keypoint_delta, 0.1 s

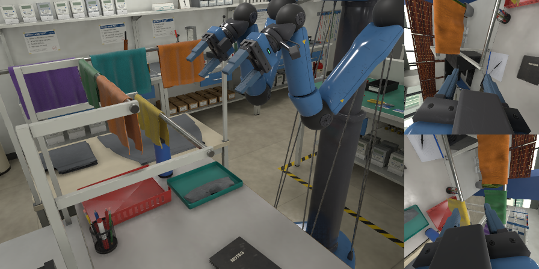R -25 212 900, -70 58 -41, -50 -82 -30, 57. L 74 213 737, -70 58 -42, 50 81 30, 59. Base. Camera 834, -2 45 89, 100 5 0

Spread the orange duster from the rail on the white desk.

R479473484508508504500503500 L478473488504504502502506501
